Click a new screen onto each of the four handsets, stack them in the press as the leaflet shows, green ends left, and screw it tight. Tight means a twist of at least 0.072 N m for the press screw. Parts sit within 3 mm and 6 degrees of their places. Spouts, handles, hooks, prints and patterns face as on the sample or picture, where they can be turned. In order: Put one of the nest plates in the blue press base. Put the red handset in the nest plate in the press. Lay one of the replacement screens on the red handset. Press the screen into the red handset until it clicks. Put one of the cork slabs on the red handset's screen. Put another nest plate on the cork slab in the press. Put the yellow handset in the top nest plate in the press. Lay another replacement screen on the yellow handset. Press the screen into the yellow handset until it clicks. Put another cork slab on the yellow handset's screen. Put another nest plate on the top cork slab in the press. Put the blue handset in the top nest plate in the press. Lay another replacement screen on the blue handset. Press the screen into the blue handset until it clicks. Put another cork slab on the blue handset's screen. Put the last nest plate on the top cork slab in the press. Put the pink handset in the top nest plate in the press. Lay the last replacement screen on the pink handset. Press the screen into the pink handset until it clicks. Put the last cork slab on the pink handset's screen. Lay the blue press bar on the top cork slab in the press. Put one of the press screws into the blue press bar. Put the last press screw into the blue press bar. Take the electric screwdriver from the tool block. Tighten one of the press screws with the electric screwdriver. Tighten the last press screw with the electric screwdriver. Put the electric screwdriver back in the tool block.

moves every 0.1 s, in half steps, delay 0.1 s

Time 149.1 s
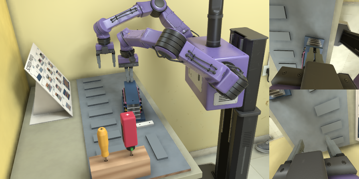C526 R450632588500600500400500491069e523563626 L482637546500600500600500509008e524570475

L500502500
hold
L500492498
L500476498
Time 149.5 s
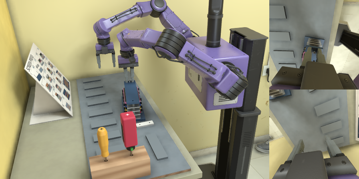C526 R450632587500600500400500491069e523563626 L482637546500600500600500509019e524570475

L501466484
L502466463
L505476430
L506486400e520490412
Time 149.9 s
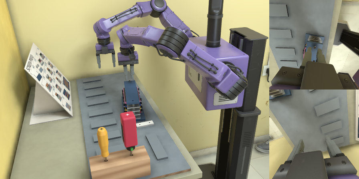C526 R450632588500600500400500491069e523563626 L482632543500600500600500509019e526568473

L508494377e527498392
L509498367e534504385
L510500363e540508386
L510500361e547514389
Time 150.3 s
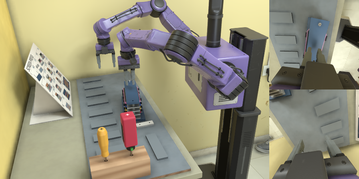C526 R450632587500600500400500491069e523563626 L483631523500600501600500509019e531567457

L510500361e552518394
L509502359e555524400
L508514363e553534404
L509536371e548546411
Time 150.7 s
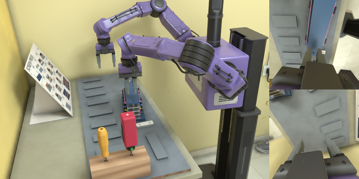C526 R450632587500600500400500491069e523563626 L485631500499600501600500509019e539570438

L507566392
L505594420
L502600453
L502584477
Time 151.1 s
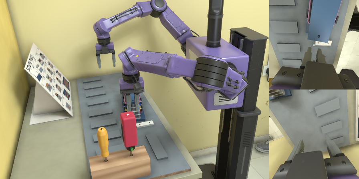C526 R450632587500600500400500491069e523563626 L487642483500600501600500509019e546578425

L501554492
L502526500
hold
L500502500
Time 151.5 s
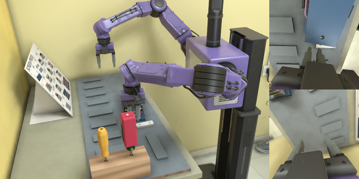C526 R450632587500600500400500491069e523563626 L487651481500600500600500509019e546582423

hold
hold
L500512500
L502524500
L502532500e493516495
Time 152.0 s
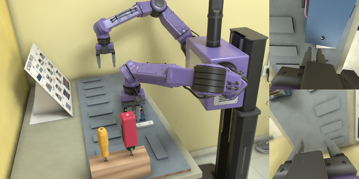C526 R450632587500600500400500491069e523563626 L487653481500600500600500509019e546582423

L502530500e493516495
L500526500500498500500e493514497
L500520500
L502514500
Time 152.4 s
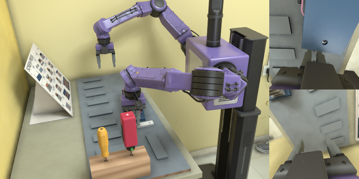C526 R450632587500600500400500491069e523563626 L487657481500600500600500510019e544585422

hold
hold
hold
L500500500500500500488
hold
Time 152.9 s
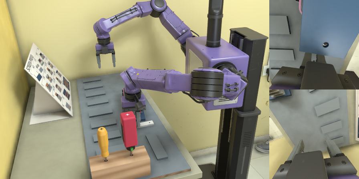C526 R450632587500600500400500491069e523563626 L487659481500600500600500510019e544585422

hold
hold
L500496500
L500482500500500500497
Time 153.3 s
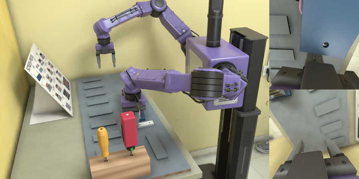C526 R450632587500600500400500491069e523563626 L487659481500600500600500510008e544585422

L498462500500500500505
L500426502
L500394502e520462509
L500376510e519454515
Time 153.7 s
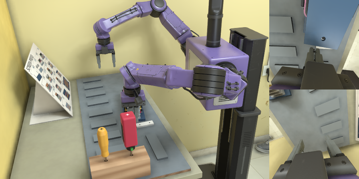C526 R450632587500600500400500491069e523563626 L487651481500600500600500510008e545583422

L500376524e510450527
L499406555e491450544
L497440582
L496480586
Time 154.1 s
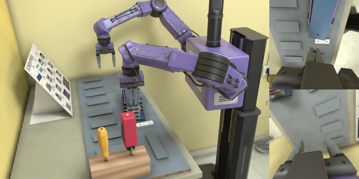C526 R450632587500600500400500491069e523563626 L487632486500600500600500510008e547575426

L495506570
L499514541
L501510518
hold
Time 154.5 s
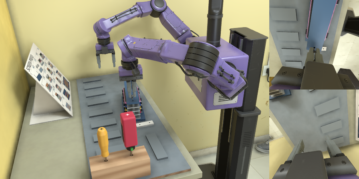C526 R450632588500600500400500491069e523563626 L486632497500600500599500510008e542571434

hold
L500500500500502500500
hold
hold
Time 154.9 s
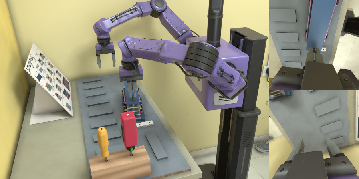C526 R450632587500600500400500491069e523563626 L486632497500600500600500509008e542571435

L500500500
L500506500
L500516500
L500524498
L500526498
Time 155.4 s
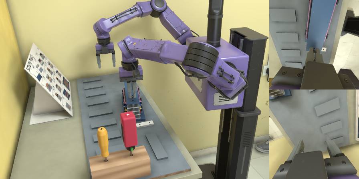C526 R450632587500600500400500491069e523563626 L486633497500600500600500509008e541571435

L500522498
hold
hold
hold
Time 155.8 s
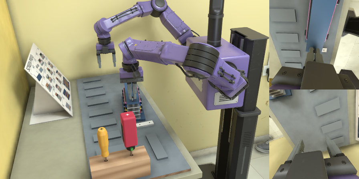C526 R451632588500600500400500491069e523563626 L486634497499600500600501509008e541571434

hold
hold
hold
hold
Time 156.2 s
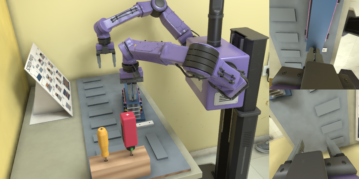C526 R450632587500600500400500491069e523563626 L486635497499600500600501509008e541572434

hold
L500506500
L500496500
L502492500e501502496
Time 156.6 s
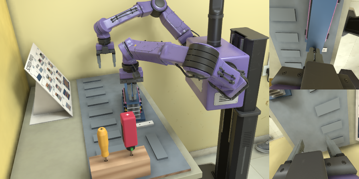C526 R450632587500600500400500491069e523563626 L486635497499600500600501509008e541572434

L502490498
hold
hold
hold
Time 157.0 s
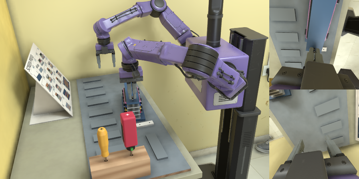C526 R450632587500600500400500491069e523563626 L486634497500600500600500509008e541572434

hold
hold
L502502500
L502504500
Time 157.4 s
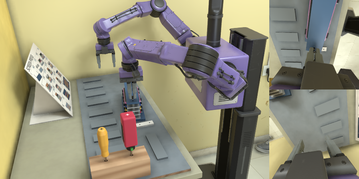C526 R450632587500600500400500491069e523563626 L486634496500600500600500509008e542572434

L500508500
L500512500
L500514502
L500516502
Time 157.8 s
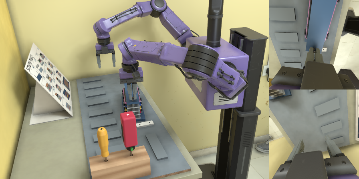C526 R450632587500600500400500491069e523563626 L486635496500600500600500509008e541572434

L500514500
hold
hold
hold
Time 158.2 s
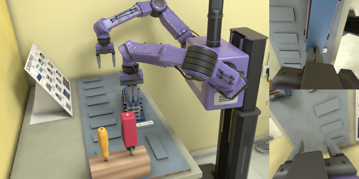C526 R450632587500600500400500491069e523563626 L486637497500600500600500509008e541573434

hold
L500500500500500502540
L500500500500500500540
L500500500500500500536
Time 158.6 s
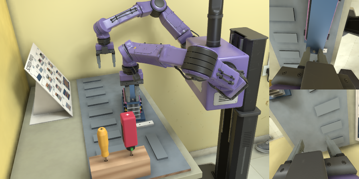C526 R450632587500600500400500491069e523563626 L486637497500600500600500509042e541573433

hold
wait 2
L500496500
L500490500500498500500
L501476492500494500500
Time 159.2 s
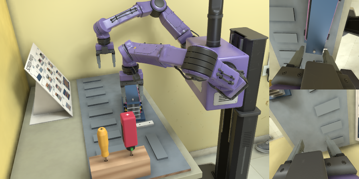C526 R450632587500600500400500491069e523563626 L486637497500600500600500509062e541573434

L500460474500482500500
L499444445500466500500
L497432409500444500500e559486466
L497426383500428500500e571488460
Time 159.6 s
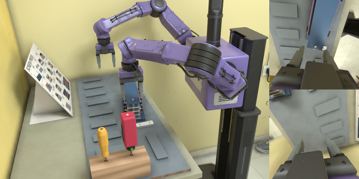C526 R450632588500600500400500491069e523563626 L486631493500600500598500518062e544571432

L496424365500418500500e573490462
L497422359500412500500e572488468
L497422357500410500500e565486477
L497422357498410498500e557484487
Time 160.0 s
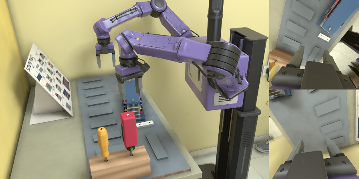C526 R450632587500600500400500491069e523563626 L486619472500600501581500558062e556569426

L497424357498410498500e545488493
L497428355498408498500e531496493
L495436355498408500500e522496496
L495450355498410500500e514494502
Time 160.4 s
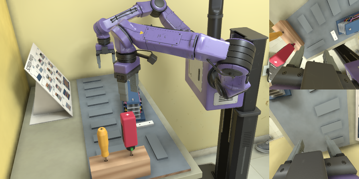C526 R450632587500600500400500491069e523563626 L486606449500600501542500591062e565567424

L496468361498414500500e509492503
L498484377498424498500e503496504
L499492405498440498500
L500498435498460500500
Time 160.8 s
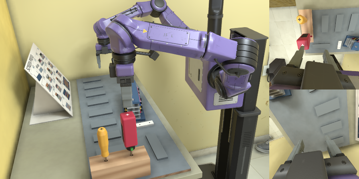C526 R450632587500600500400500491069e523563626 L486600426500600501493499600062e567566424

L498500466498478500500
hold
hold
hold
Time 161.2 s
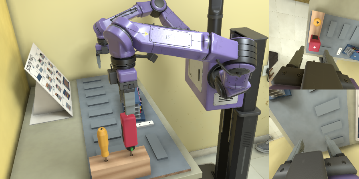C526 R450632587500600500400500491069e523563626 L486599417500600500475500597062e566566424

L498524500
L496552503
L496584503
L498602500e508544462
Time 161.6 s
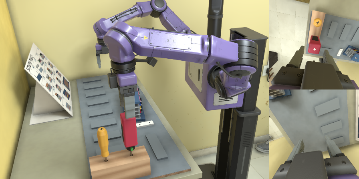C526 R450632588500600500400500491069e523563626 L485604418500600500475500597062e567567423

L500598500e508544464
L500580500e505538471
L500552502500500500500
L500532502
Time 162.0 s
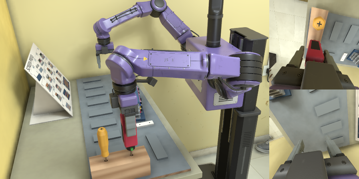C526 R450632587500600500400500491069e523563626 L485620417500600500475500597062e568574418

hold
hold
hold
hold
L502500500500500500460
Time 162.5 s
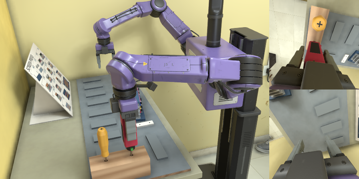C526 R450632587500600500400500491069e523563626 L485623418500600500475500597062e568576417

L500500500500500500460
L500500500500500500460
L500500500500500500490
L500498500500500500490
L500488500500500500490
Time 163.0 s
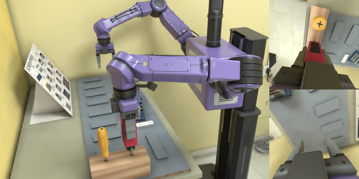C526 R450632587500600500400500491069e523563626 L485623418500600500475500597046e568576417

L500474500
L500446500
L500420502
L500398502e491462532
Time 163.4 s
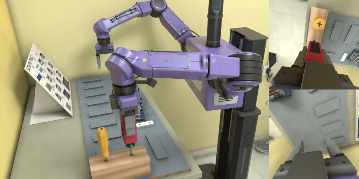C526 R450632587500600500400500491069e523563626 L485618417501600500475500597046e568574418

L501390504
L502396510
L502410522
L502436552
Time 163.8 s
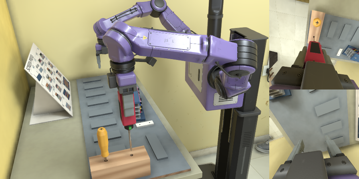C526 R450632587500600500400500491069e523563626 L485601418500600500475500597046e566567424

L504460588e501468530
L504480623e505470530
L505490645e503468534
L505498657e498470537
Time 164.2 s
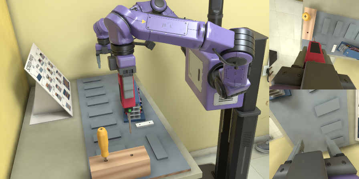C526 R450632587500600500400500491069e523563626 L485594433500600499475501597046e566561429

L506500661e484484527
L506500663e468498517
L506498663e461496525
L508498661e464484542
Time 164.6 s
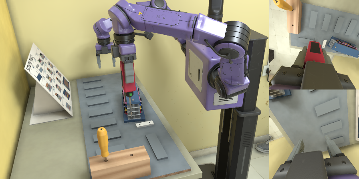C526 R450632587500600500400500491069e523563626 L485594460500600499475501597046e564558434

L508498661e467474560
L507498653
L506500639
L505500603
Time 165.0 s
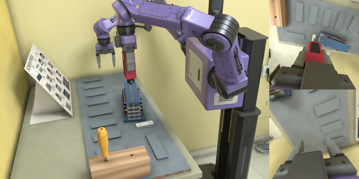C526 R450632587500600500400500491069e523563626 L486594486500600499475501597046e558554443

L503500566
L501498532502500502500
hold
hold
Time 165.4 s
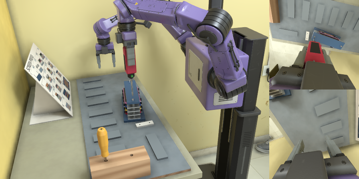C526 R450632587500600500400500491069e523563626 L486594497500600500475500597046e555551451

hold
hold
L500510500
L498520500
L498522500
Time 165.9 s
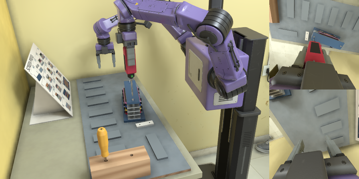C526 R450632587500600500400500491069e523563626 L486595497500600500475500597046e555551451

L498518498
L500516500e494508489
L502514500
L500512500
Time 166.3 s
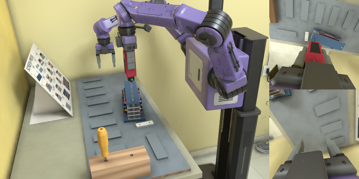C526 R450632587500600500400500491069e523563626 L486598497500600500475500597046e554552450

L498512500
hold
hold
L498514498
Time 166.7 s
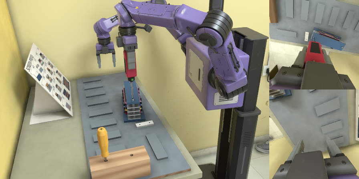C526 R450632588500600500400500491069e523563626 L486598497500600500475500597046e554553449

hold
hold
hold
hold
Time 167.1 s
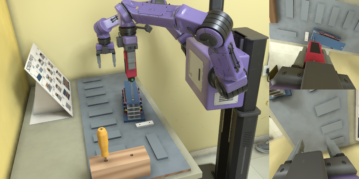C526 R450632588500600500400500491069e523563626 L486598497499600500475500597046e554553449

hold
hold
hold
hold
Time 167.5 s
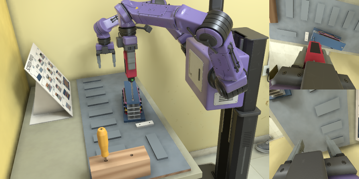C526 R450632588500600500400500491069e523563626 L486598497500600500475500597046e554553449

hold
L498512500
hold
hold
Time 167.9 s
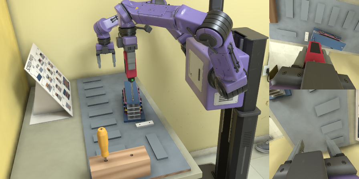C526 R450632588500600500400500491069e523563626 L486599497500600500475500597046e554553449

L498512498
hold
hold
hold
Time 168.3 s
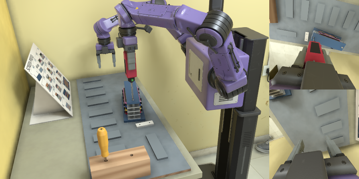C526 R450632588500600500400500491069e523563626 L486599497500600500475500597046e554553449

hold
hold
L498512500
hold
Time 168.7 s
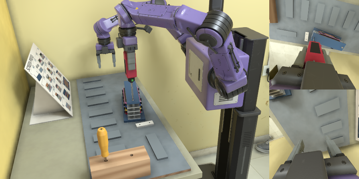C526 R450632588500600500400500491069e523563626 L486599497500600500475500597046e554553449

hold
hold
hold
hold
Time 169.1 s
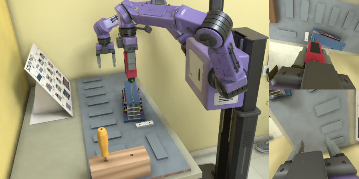C526 R450632588500600500400500491069e523563626 L486599497500600500475500597046e554553449

hold
L498510498
hold
hold
